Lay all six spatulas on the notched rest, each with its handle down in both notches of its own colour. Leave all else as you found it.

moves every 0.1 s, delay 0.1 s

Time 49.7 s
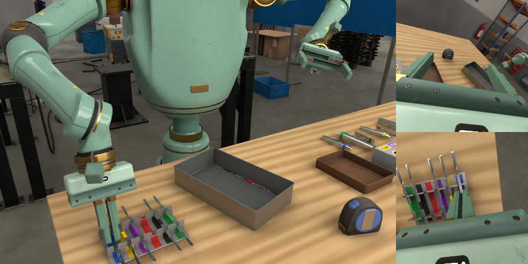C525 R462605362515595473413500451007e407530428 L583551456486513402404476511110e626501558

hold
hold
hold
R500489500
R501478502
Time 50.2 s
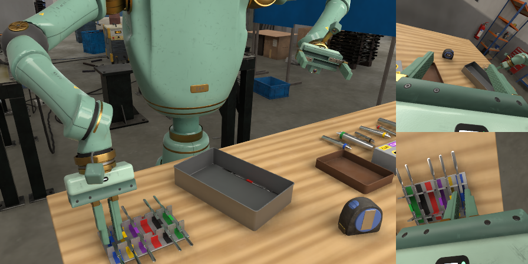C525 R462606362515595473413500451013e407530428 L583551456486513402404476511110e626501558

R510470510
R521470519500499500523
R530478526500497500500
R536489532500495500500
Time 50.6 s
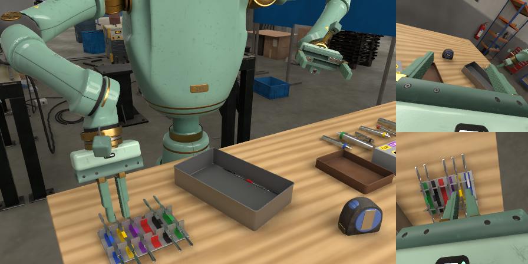C525 R466594367516595472413500450031e404524428 L583551456486513402404476511110e626501558

R539496535501494500500e511498494
R539498535501495500500
R539499535500496500500
R539500535500495500500 L500499501
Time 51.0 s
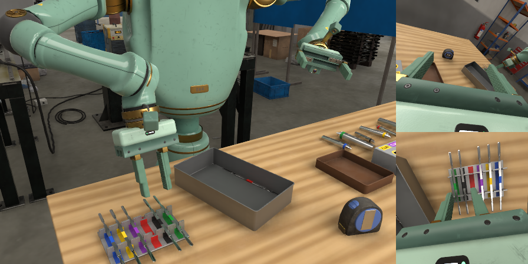C525 R483591381517595474417500444036e409523425 L583551456486513402404476511110e626501558

R539500535501495499500
R538500535501496499500
R538500535500496500500
R539500535500495500500
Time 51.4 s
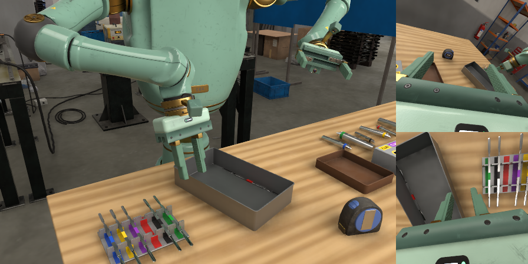C525 R500591396520595475421500438036e419526423 L583551457486513402404476511110e626501558

R539499535500495500500
R538500535500495500500
R537501534500495500500
R535503532500495500500
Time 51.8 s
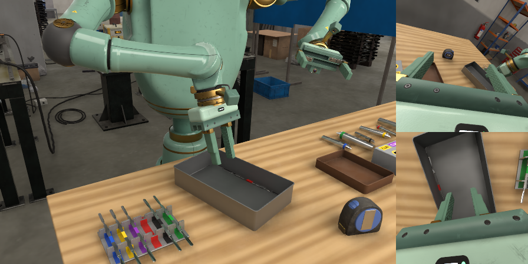C525 R517591411521595476426500433036e434528421 L583551457486513402404476511110e626501558

R527506524e529500502
R517508515e520496501
R507505507e509497501
Re501499500
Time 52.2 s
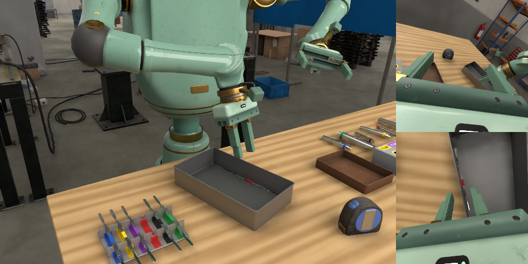C525 R529594422522595477429499430036e447528422 L583551457486513402404476511110e626501558

R499500501
hold
R501501500
R506507498
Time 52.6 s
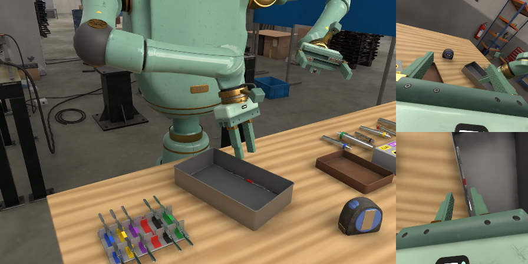C525 R529594423522595477429500430036e447528422 L583551457486513402404476511110e626501558

R511515495
R515520493
R515522494
R511519497e512507506
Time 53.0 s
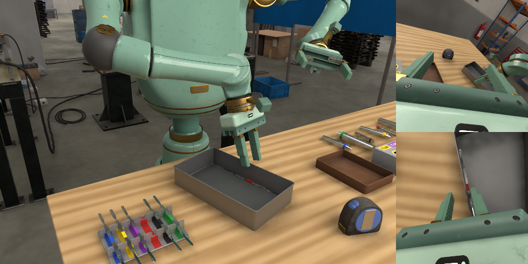C525 R534600421522595478429500430036e452532424 L583551457486513402404476511110e626501558

R506515499e509501503
R503511499e505501502
R501509500500500499500e501504502
R500509501
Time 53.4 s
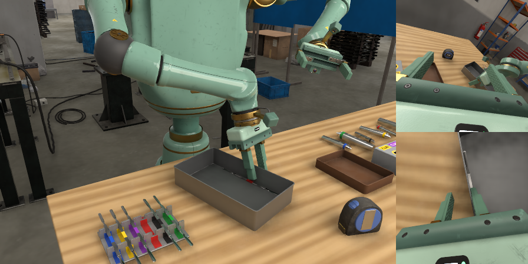C525 R537608419522595477429500430036e456534426 L583551457486513402404476511110e626501558

R499508501
R499508501
hold
hold
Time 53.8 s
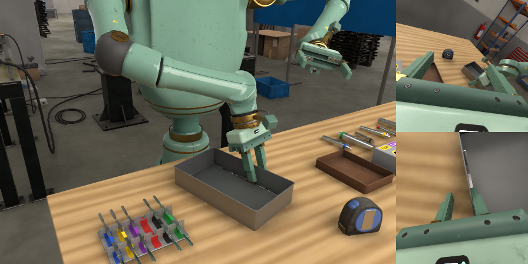C525 R537609420523595477429500430036e456534426 L583551457486513402404476511110e626501558

hold
R498508500
R497508498
R496508497
R495508496
R494508495
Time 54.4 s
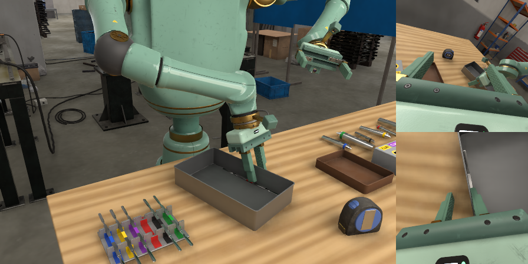C525 R537609419523595477429500429035e456534426 L583551457486513402404476511110e626501558

R493508494
R493508494
R494508494
R494508494
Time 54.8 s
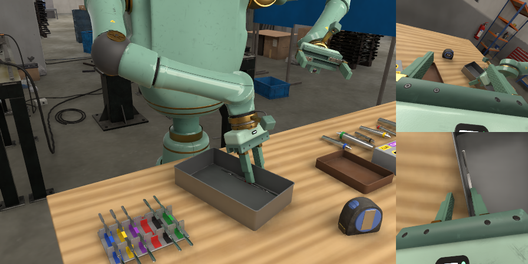C525 R536609418523595477429500430035e454534426 L583551457486513402404476511110e626501558

R494508494
R494508494
R494508495
R495508496
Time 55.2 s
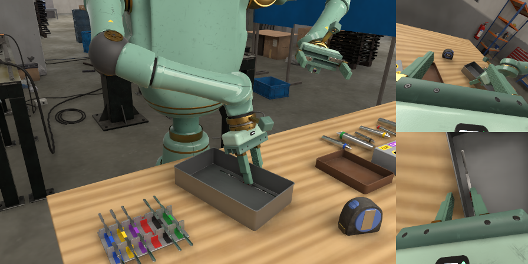C525 R535609417523595477429500430035e453534425 L583551457486513402404476511110e626501558

R496508496
hold
hold
R497499498
R496490500
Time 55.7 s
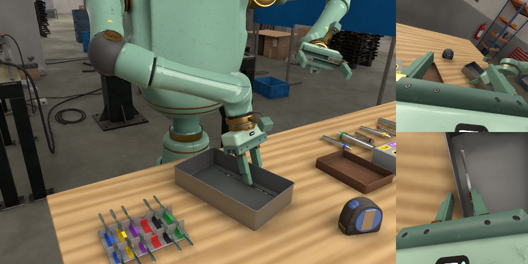C525 R534609417523595477429500430035e453534425 L583551457486513402404476511110e626501558

R495476504
R492468509
R493471510
R494479507500500500477 L500500500
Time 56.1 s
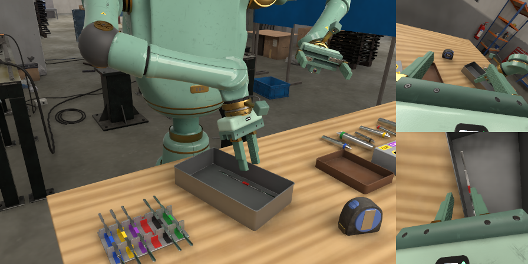C525 R531598419523595477429500430036e450529423 L583550457486513402404476511110e626501558

R492488499
R489496493
R488500492
R489500492
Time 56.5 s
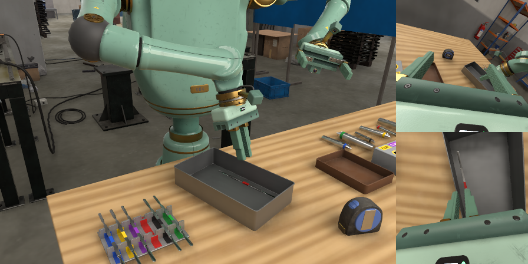C525 R527594418523595477429500430013e446525421 L583551456486513402404476511110e626501558

R494499496
hold
R500500500
hold
R500502500
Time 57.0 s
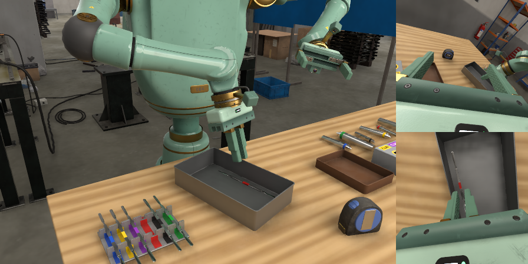C525 R525594416523595477429500430013e443525421 L583551456486513402404476511110e626501558

R503511498
R507520495501500500500
R509524494
R508523495
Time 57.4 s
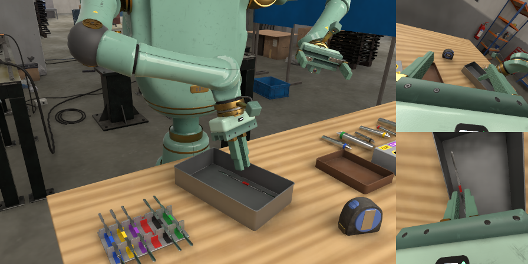C525 R527600415522595478429501430013e445528422 L583551456486513402404476511110e626501558

R506518497
R504513498
R502509499
R501507500
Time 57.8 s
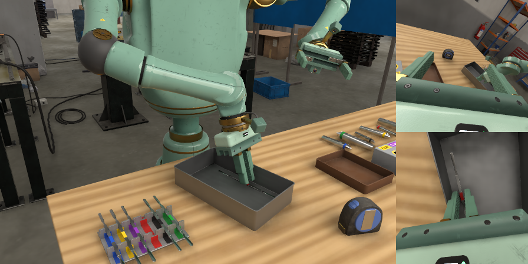C525 R530608413522595478429501430013e448533424 L583551456486513402404476511110e626501558

R500504500
hold
hold
R500501501501500500487
hold
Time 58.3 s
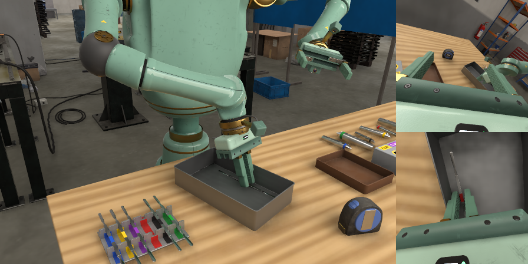C525 R530609413523595478429501430013e449534424 L583551456486513402404476511110e626501558

hold
hold
hold
hold
R499493500
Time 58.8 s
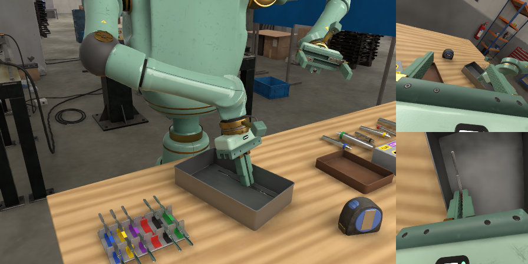C525 R530609413523595479429501430005e449534424 L583551456486513402404476511110e626501558

R498484499
R495474495
R490469491
R484471485499500501500
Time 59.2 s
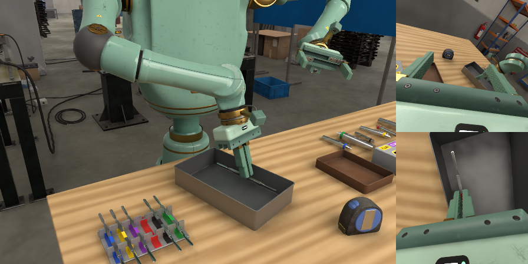C525 R529601412523595479429502430005e447530423 L583551456486513402404476511110e626501558

R480478481
R483485483
R488491488
R494496494
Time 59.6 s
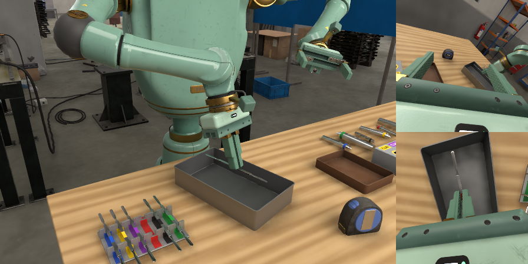C525 R521593405522595478429500430005e439523420 L583551456486513402404476511110e626501558

hold
hold
R491499493500502500500
R479499485500504500500
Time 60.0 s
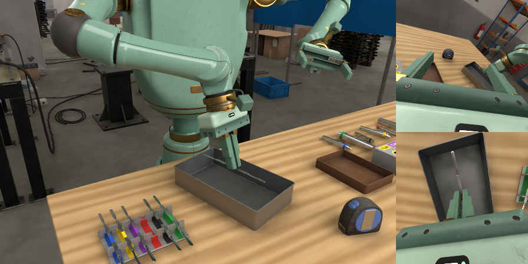C525 R520592403522595478429500430005e438523420 L583551456486513402404476511110e626501558

R468499476500506500500
R460499470500507500500
R456499467499507500500
R456499467499508500500
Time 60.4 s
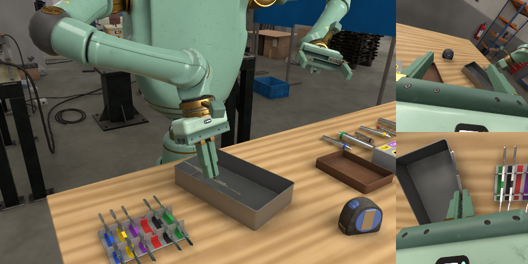C525 R505592392520595476423500437005e427522420 L583551456486513402404476511110e626501558

R456500467500509501500
R456503468500510501500
R459510469500508500500
R464517473499505500500e487504505
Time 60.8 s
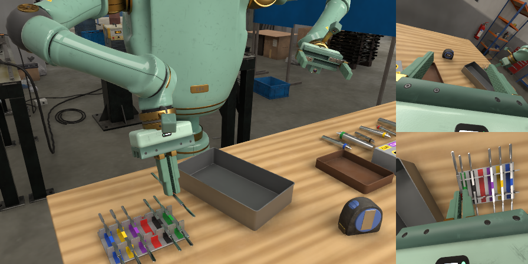C525 R486593378516595473415500448005e415521423 L583551456486513402404476511110e626501558

R477520483
R490519493
R498512499
hold
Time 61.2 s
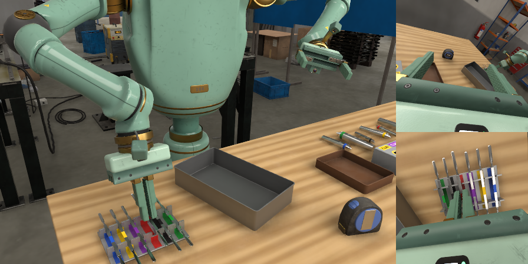C525 R477601371515595472413499450005e412524424 L583551456486513402404476511110e626501558

hold
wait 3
R500501500
R500503500501501500500
R500504500
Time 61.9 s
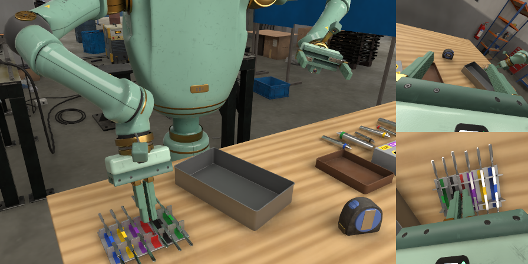C525 R477602371515595472413499450005e412524424 L583551456486513402404476511110e626501558

R500504500500500500500
R500504501
R499505501
R500505501
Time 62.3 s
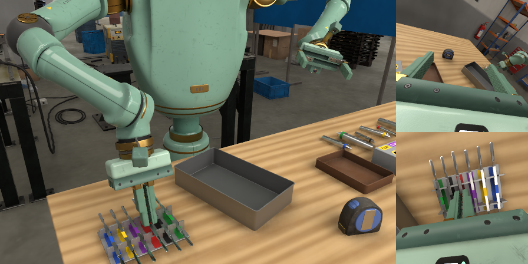C525 R477604371515595473413500451005e413525424 L583551456486513402404476511110e626501558

R500504500
R500502500500500500510
R500501500500500500508
hold
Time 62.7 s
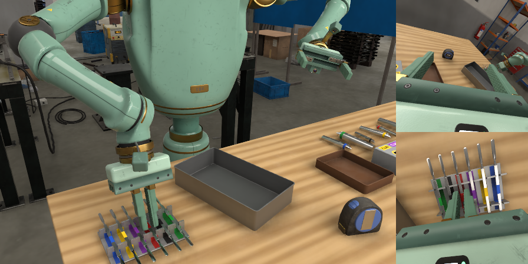C525 R477606371515595473413500451015e413526425 L583551456486513402404476511110e626501558

hold
hold
hold
R500487501
R499473501500500499540
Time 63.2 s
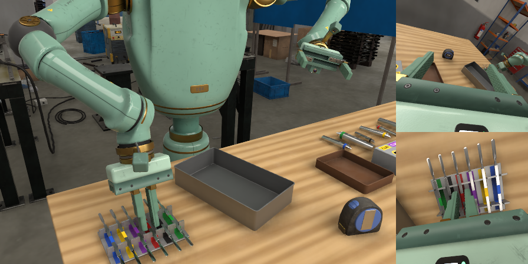C525 R477605372515595473413500451013e413527425 L583551456486513402404476511110e626501558

R497461504500500499540
R493453509499500500540
R488452517498500499540
R484458522497500498540
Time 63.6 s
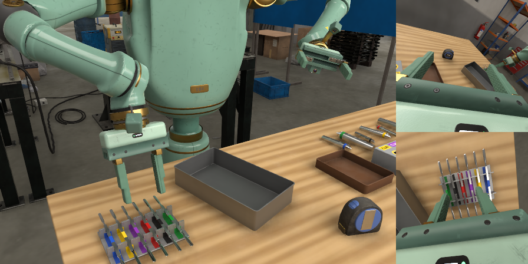C525 R475587374516594471413500451070e407518425 L583551456486513402404476511110e626501558

R485468520497500498526
R489478515498500499500
R494489508
hold
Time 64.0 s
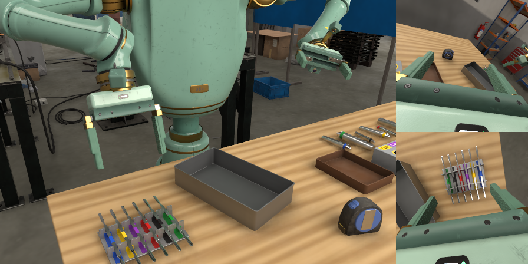C525 R470575382518593467413500451110e395512430 L583551457486513402404476511110e626501558

hold
hold
R500500501
hold
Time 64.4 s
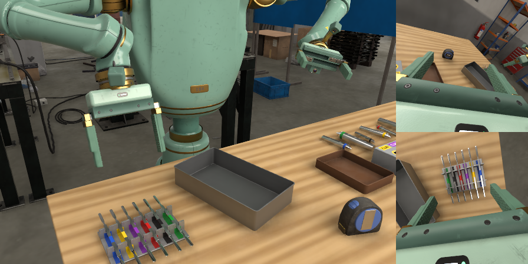C525 R469575382518593467413500451110e395511430 L583551456486513402404476511110e626501558

hold
hold
hold
hold
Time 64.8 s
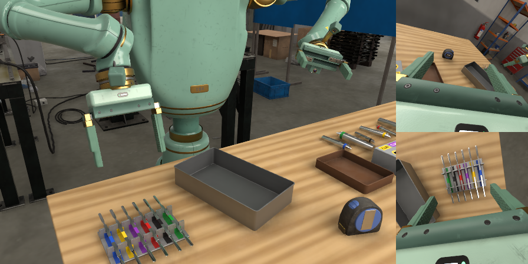C525 R470575382518593467413500451110e395511430 L583551456486513402404476511110e626501558

hold
hold
hold
hold
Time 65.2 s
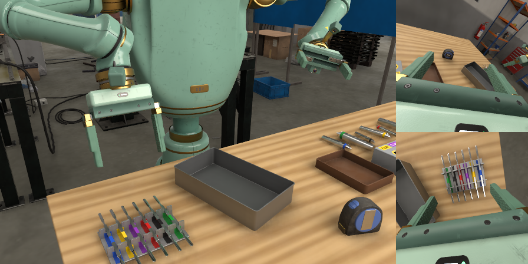C525 R470575382518593467413500451110e395511430 L583551456486513402404476511110e626501558

done
